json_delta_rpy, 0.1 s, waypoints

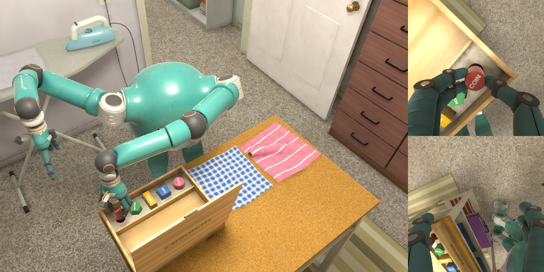R 261 -460 175, 10 1 -99, -99 -7 -10, 126, tips 0 -75 146, 12 74 147, -12 74 147. L 453 -261 78, 13 -5 -99, -47 -88 -2, 23, tips 0 20 145, 12 -20 146, -12 -19 146. Base. Camera 1115 -101 1136, -65 15 -74, 22 98 0

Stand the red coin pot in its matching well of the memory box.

{"right": {"position": {"x": 0.1, "y": 0.1, "z": 0.0}}, "left": {"position": {"x": 0.0, "y": 0.0, "z": -8.0}, "rotation": {"roll": -0.6, "pitch": 0.0, "yaw": 0.5}, "grip": 0.07, "thumb": {"thumb_x": 0.0, "thumb_y": -11.3, "thumb_z": -3.9}, "index": {"index_x": 0.0, "index_y": 9.0, "index_z": -2.0}, "middle": {"middle_x": 0.0, "middle_y": 9.8, "middle_z": -3.0}}, "base": {"forward": 0.3, "left": -0.2, "turn_left": 0.0}}
